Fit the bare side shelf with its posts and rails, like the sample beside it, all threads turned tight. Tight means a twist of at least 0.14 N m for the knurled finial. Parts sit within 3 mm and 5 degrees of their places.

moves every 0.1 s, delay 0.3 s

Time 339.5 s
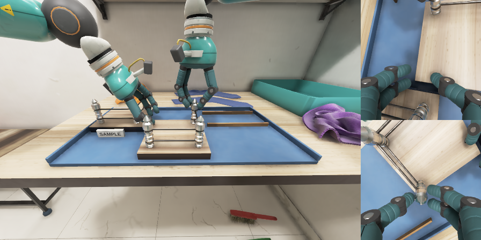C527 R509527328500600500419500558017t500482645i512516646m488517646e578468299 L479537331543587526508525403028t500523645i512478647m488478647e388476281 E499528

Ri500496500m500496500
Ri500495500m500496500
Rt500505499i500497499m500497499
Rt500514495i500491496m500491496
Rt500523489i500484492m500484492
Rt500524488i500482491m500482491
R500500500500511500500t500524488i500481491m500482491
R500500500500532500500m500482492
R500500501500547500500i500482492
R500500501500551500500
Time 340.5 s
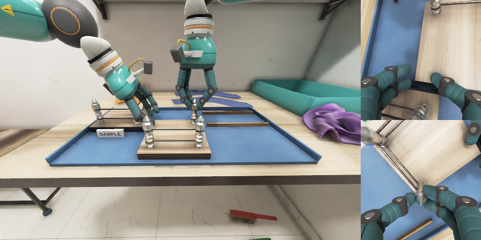C527 R509527328500600500419500558009t500484645i512510646m488511646e577468299 L479537331543587526508525403028t500523645i512478647m488478647e388476281 E499528

R500500500500552500500t500518492i500487494m500486494
R500500500500552500500t500516493i500489495m500488495
R500500500500552500500m500487495
R500500500500552500500
R500500501500552500500
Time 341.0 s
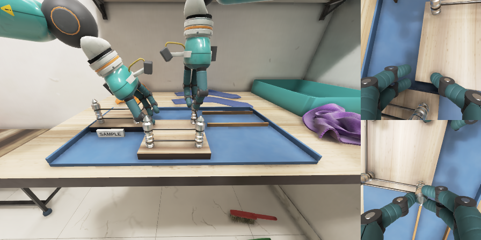C527 R509527328500600500485500599008t500485644i512509646m488511646e577469299 L479537331543586526508525403028t500523645i512478647m488478647e388476281 E499528

R500500501500553500500
R500500500500552500500
R499500500501552500500 Lt500504502
R499500500501552500500
R500500500500552500500
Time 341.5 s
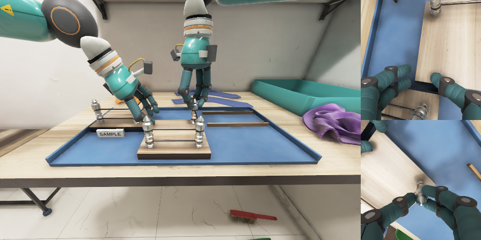C527 R509527328500600499574500567008t500485645i512510646m488511646e577470299 L479537330543587526508525403028t500523645i512478647m488478647e388476281 E499528

R500500501500544500500t500518492i500486494m500485493
R499500501500532500500t500521490i500484493m500483492
R499500500500524500500t500516493i500488495m500487494 Lt500505501
R500500500500521500500m500486494e501497500
R500500500500520500500t500518492i500486494m500484493
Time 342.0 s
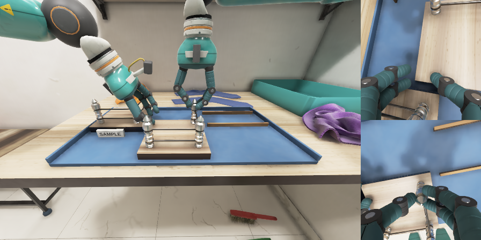C527 R509527329501600500598499480008t500485645i512510646m488511646e577471299 L479537330543587526508525403027t500523646i512478647m488478647e388476281 E499528

R499500500500520500500t500516493i500487494m500485494
R499500500500521501500t500515493m500486494
R500500500500521501500t500516492
R500500501500521500500t500519491i500485493m500484493
R499500501500520500500t500521489i500483492m500482491
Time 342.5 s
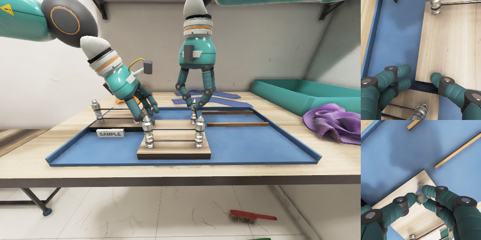C527 R509527329501600500581499442008t500485645i512510646m488511646e577471299 L479537331543587526508525403028t500523645i512478647m488478647e388476281 E499528

R499500500500520500500t500522489i500482492m500481491
R500500500500520500500
R499499500500520500500
R499499500501521500500
R499500501501521500500
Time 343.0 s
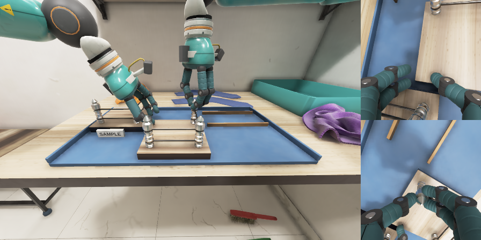C527 R509527329500600499553499415007t500486644i512509646m488511646e577472299 L479537331543587526508525403028t500523645i512478647m488478647e388476281 E499528

R499500501500520500500
R499499501500520500500
R499500500500521500500
R499500500500521500500
R499500501500521500500
